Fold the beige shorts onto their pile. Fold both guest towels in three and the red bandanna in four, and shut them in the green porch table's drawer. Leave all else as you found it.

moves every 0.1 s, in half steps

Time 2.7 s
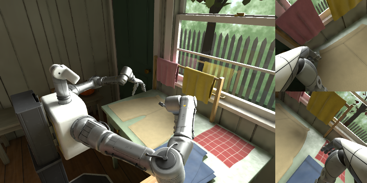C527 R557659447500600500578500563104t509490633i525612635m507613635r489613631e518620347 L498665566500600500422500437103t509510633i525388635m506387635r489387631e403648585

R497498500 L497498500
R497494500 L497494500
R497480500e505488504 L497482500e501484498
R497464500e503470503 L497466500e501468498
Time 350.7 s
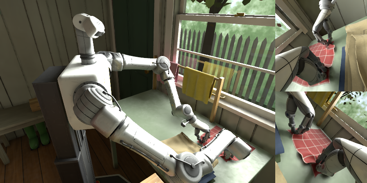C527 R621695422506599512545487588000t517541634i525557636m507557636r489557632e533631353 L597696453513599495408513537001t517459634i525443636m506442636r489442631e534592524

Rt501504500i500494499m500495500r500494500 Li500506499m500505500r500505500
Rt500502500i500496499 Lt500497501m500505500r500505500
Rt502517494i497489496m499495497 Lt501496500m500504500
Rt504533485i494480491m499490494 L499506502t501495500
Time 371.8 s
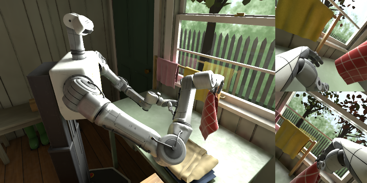C527 R597607458534588533563453562000t518548634i527557636m507548633r489546628e518618365 L565667492549542424416500446059t512487634i525411635m507411635r489411631e454646575

Rt505538478 B463550497
Rt505538478 B465547498
Rt505538478 B469542498
Rt505538478 B475535498
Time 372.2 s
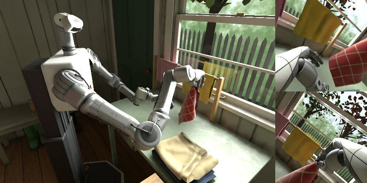C527 R580607476534588532563453562000t518548634i527557637m507548633r489546628e500618383 L548667509548542423415500447059t512487634i525411635m507411635r489411631e439646593

Rt505538478 L501498496 B482525499
Rt505538478 B489515500
Rt505538478 B495506499
Rt505538478 B495505497
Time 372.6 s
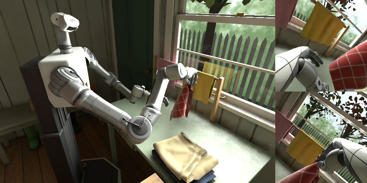C527 R575607482534588532563453562000t518548634i527557637m507548633r489546628e494618390 L543667516548542423415500447059t512487634i525411635m507411635r489411631e433646600

Rt505538478 B491511493
Rt505538478 B484519488
Rt505538478 B478527484
Rt505538478 B473533481
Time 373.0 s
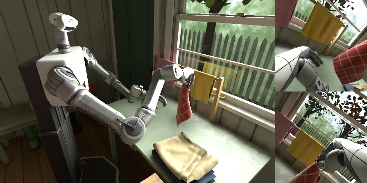C527 R568607482535588531565453559000t518548634i527557637m507548633r489546628e484618393 L537667517545543422414500450059t512487634i525411635m507411635r489411631e430646605

Rt505538478 B468539478
Rt505538478 B465543475
Rt505538478 B462547472
Rt505538478 B459550470
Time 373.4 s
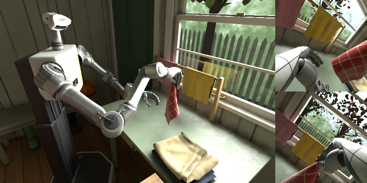C527 R552607486537588529570453555000t518548634i527557637m507548633r489546628e461618404 L523667523540543419410500456059t512487634i525411635m507411635r489411631e423646619

Rt505538478 B457553469
Rt505538478 B456554469
Rt505538478 B456554469
Rt505538478 B458553469
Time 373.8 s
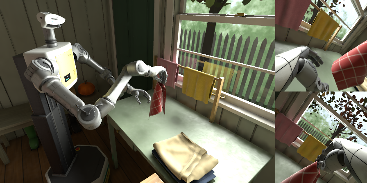C527 R531607493540588525574453548000t518548634i527557637m507548633r489546628e434618419 L506667532532542415406500465059t512487634i525411635m507411635r489411631e416646637

Rt505538478 B459552470
Rt505538478 B461548472
Rt505538478 B464543474
Rt505538478 B468539477
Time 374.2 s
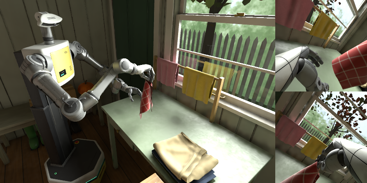C527 R513607501542588521578453541000t518548634i527557637m507548633r489546628e410618435 L492667542524542413404500473059t512487634i525411635m507411635r489411631e411646653

Rt505538478 B472534480
Rt505538478 B477527484
Rt505538478 B483521488
Rt505538478 B489514492
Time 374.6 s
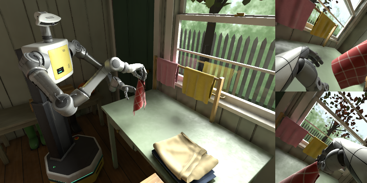C527 R503607506543588519580453537000t518548634i527557637m507548633r489546628e397618445 L484667548520542412402500478059t512487634i525411635m507411635r489411631e408646663

Rt505538478
Rt505538478
Rt505538478
Rt505538478
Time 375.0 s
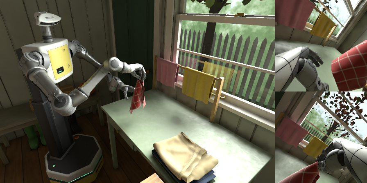C527 R502607506543588519580453537000t518548634i527557637m507548633r489546628e395618446 L483667548519543412402500479059t512487634i525411635m507411635r489411631e408646664

Rt505538478
Rt505538478
Rt505538478
Rt505538478
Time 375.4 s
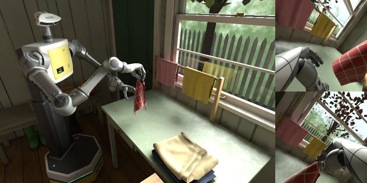C527 R502607506543588519580453537000t518548634i527557637m507548633r489546628e395618446 L483667549519542412402500479059t512487634i525411635m507411635r489411631e408646665

Rt505538478
Rt505538478
Rt505538478
Rt505538478
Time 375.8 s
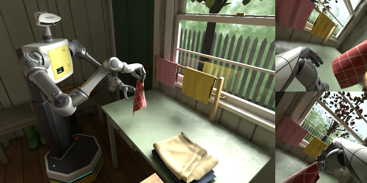C527 R502607506543588519580453537000t518548634i527557637m507548633r489546628e395618446 L483667548519542412402500479059t512487634i525411635m507411635r489411631e408646665

Rt505538478
Rt505538478
Rt505538478
Rt505538478
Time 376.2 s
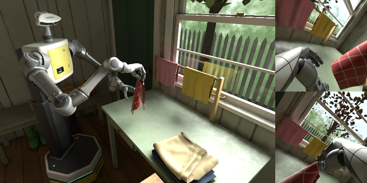C527 R502607506543588519580453537000t518548634i527557637m507548633r489546628e395618446 L483667548519542412402500479059t512487634i525411635m507411635r489411631e408646665

Rt505538478
Rt505538477
Rt505538478
Rt505538478
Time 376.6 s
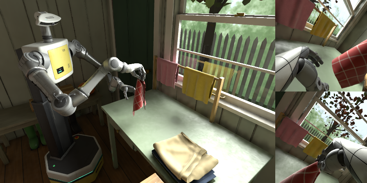C527 R502607506543588519580453537000t518548634i527557637m507548633r489546628e395618446 L483667548519542412402500479059t512487634i525411635m507411635r489411631e408646665

Rt505538478
Rt505538478
Rt505538477
Rt505538477
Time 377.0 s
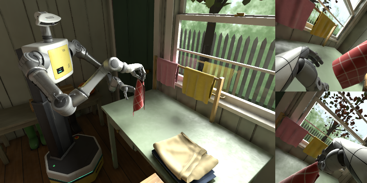C527 R502607506543588519580453537000t518548634i527557637m507548633r489546628e395618446 L483667548519542412402500479059t512487634i525411635m507411635r489411631e408646665

Rt505538478
Rt505538478
Rt505538478
Rt505538477
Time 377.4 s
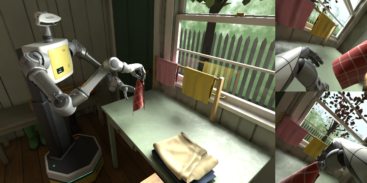C527 R502607506543588519580453537000t518548634i527557637m507548633r489546628e395618446 L483667548519542412402500479059t512487634i525411635m507411635r489411631e408646665

Rt505538477
Rt505538477
Rt505538478
Rt505538478
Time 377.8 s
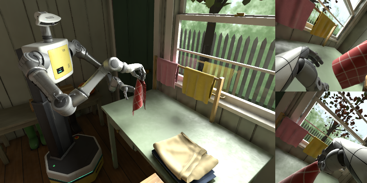C527 R502607506543588519580453537000t518548634i527557637m507548633r489546628e395618446 L483667548519542412402500479059t512487634i525411635m507411635r489411631e408646665

Rt505538477
Rt505538477
Rt505538477
Rt505538477
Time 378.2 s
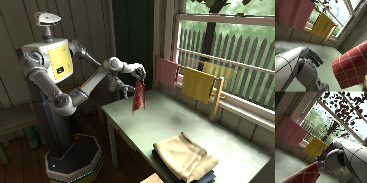C527 R502607506543588519580453537000t518548634i527557637m507548633r489546628e395618446 L483667548519542412402500479059t512487634i525411635m507411635r489411631e408646665

Rt505538477
Rt505538477
Rt505538477
Rt505538477
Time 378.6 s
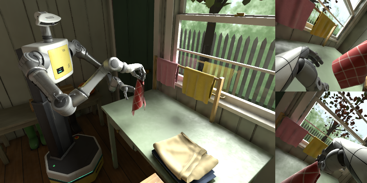C527 R502607506543588519580453537000t518548634i527557637m507548633r489546628e395618446 L483667548519542412402500479059t512487634i525411635m507411635r489411631e408646665

Rt505538477
Rt505538477
Rt505538477
Rt505538477
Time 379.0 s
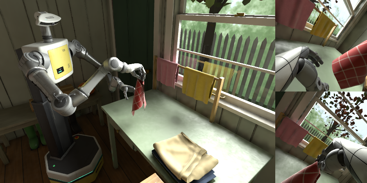C527 R502607506543588519580453537000t518548634i527557637m507548633r489546628e395618446 L483667548519542412402500479059t512487634i525411635m507411635r489411631e408646665

Rt505538477
Rt505538477
Rt505538477
Rt505538477
Rt505538477
Rt505538477
R499498502t505538477 L496496505504502498500
R503498505500496500500t505538477 L493494515509506495500
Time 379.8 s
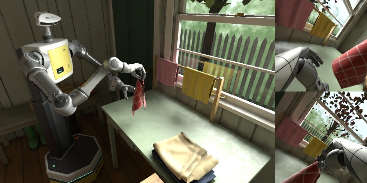C527 R502607506543588519580453537000t518548634i527557637m507548633r489546628e395618446 L483667549519544412402501480059t512487634i525411635m507411635r489411631e409646665

R508498509500494500500t505538477 L489492525512508492500t500499500i500501500m500501500
R513498513500494500500t505538477 L486492533514508493500
R514498517501494498500t505538477 L484490538514510493500r500501500
R516498518501492498500t505538477 L481488541515510492500
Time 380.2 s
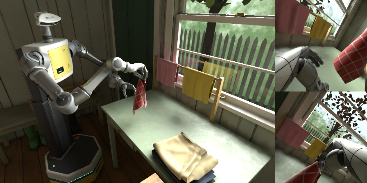C527 R505607509542588521579453540000t518548634i527557637m507548633r489546628e398616448 L480666555516551415401508486058t513486634i525412635m507412635r489411631e409639673

R516500518500492500500t505538477 L480488546515510492500e504452545
R519500518500494500500t505538478 L479488547515510492500
R519498518500494500500t505538478 L479486550515510492500
R520498519500494500500t505538477 L476488553514510493500
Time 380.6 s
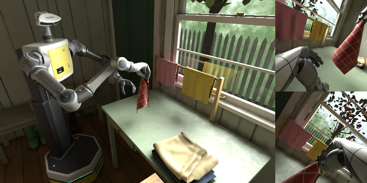C527 R510608514540589524576454545000t518548634i527557637m507548633r489546628e401614451 L476663568514560421401516495058t513486634i525412635m507412635r489412631e408629684

R520498519501494498500t505538477 L476486553514510493500t500499500i500501500m500501500r500501500
R517500520501494498500t505538478 L476486553515510492500e487446544
R517502520500494497500t505538478 L478488555515510492500t500498500e485444543
R518502523499494494500t505538478 L476488553514510493500t500499500e482448540
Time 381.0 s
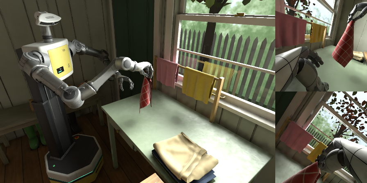C527 R515608519540588526573452549000t518548634i527557637m507548633r489546628e405611455 L471661580512568428403522504056t513485634i525413635m507413635r489412631e404618694

R519504524496494492500t505538478 L475488552514510493500e481450536
R521504525496494492500t505538478 L476490550515510492500
R521506528498494490500t505538478 L479490547515510492500i500501500m500501500r500501500
R523506529496494489500t505538478 L480492543515510492500
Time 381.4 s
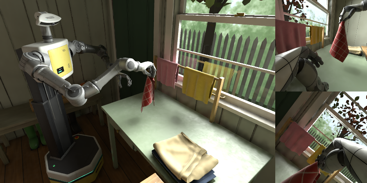C527 R521610525544586526568449553000t518548634i527557637m507548633r489546628e408611460 L466660591512575434405527513055t513485634i525413635m507414635r489413631e399607702

R523508529496494489500t505538478 L481494539512510492500
R523508529498494490500t505538478 L481500536507510488500
R523508532498494490500t505538478 L483504533503510484500t500499500
R521506534496494492500t505538478 L483506533503510484500
